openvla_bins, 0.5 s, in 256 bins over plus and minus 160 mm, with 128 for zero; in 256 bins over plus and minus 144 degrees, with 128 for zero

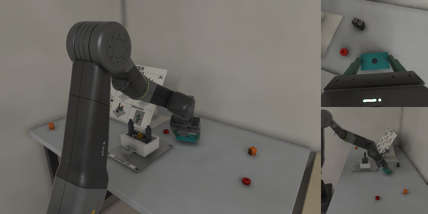R 112 118 931, 17 55 82, 95 11 -28, 83. Base. Camera 1284, 0 -93 -37

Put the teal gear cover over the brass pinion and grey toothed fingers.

87 73 108 128 114 122 163 128 128 128
